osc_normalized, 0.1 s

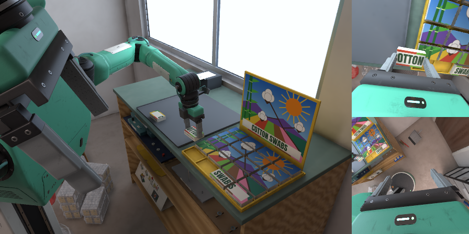R 408 -297 520, 35 19 -92, 30 -95 -8, 110. L 445 380 75, 9 0 -100, 64 -76 6, 74. Base. Camera 537 -505 673, -15 84 -51, 99 15 -5

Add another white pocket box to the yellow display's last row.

[0.000, -0.003, -0.001, 0.000, 0.000, 0.000, -1.00, 0.056, -0.126, -0.001, -0.007, -0.016, 0.003, -0.31, 0.000, 0.000, 0.000]
